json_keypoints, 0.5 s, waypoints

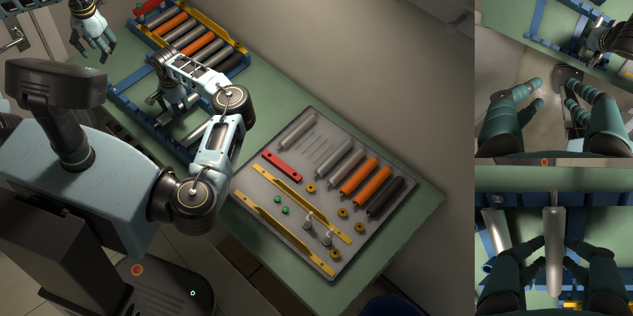R 487 50 77, 0 0 -100, 38 93 0, 22, tips 19 -19 130, 19 20 130, -19 20 130, -19 -19 130. L 404 199 352, 0 0 -100, 0 -100 0, 32, tips 19 24 131, 19 -24 130, -19 -24 130, -19 24 131. Base. Camera -286 -472 1264, 49 20 -85, 38 -93 0
{"right": {"points": [487.5, 50.1, 197.0, 479.4, 30.5, 77.0, 495.4, 69.7, 77.0], "thumb": [18.6, -18.6, 130.1], "index": [18.6, 19.9, 130.2], "middle": [-18.6, 19.7, 130.4], "ring": [-18.6, -18.9, 130.2]}, "left": {"points": [404.3, 199.4, 472.1, 404.2, 173.1, 352.1, 404.2, 225.6, 352.0], "thumb": [18.6, 24.2, 130.8], "index": [18.6, -24.4, 130.5], "middle": [-18.6, -24.4, 130.5], "ring": [-18.6, 24.5, 131.2]}, "base": [0.0, 0.0, 0.000]}

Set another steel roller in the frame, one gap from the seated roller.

{"right": {"points": [487.0, 48.5, 184.0, 482.8, 35.2, 64.0, 493.4, 60.4, 64.0], "thumb": [18.6, 9.8, 115.6], "index": [18.6, -21.8, 103.6], "middle": [-18.6, -22.0, 103.7], "ring": [-18.6, 21.5, 103.8]}, "left": {"points": [404.0, 199.2, 472.1, 404.1, 172.8, 352.1, 404.1, 225.7, 352.1], "thumb": [18.6, 24.4, 130.8], "index": [18.6, -24.8, 130.6], "middle": [-18.6, -24.8, 130.6], "ring": [-18.6, 24.4, 130.5]}, "base": [0.0, 0.2, 0.000]}
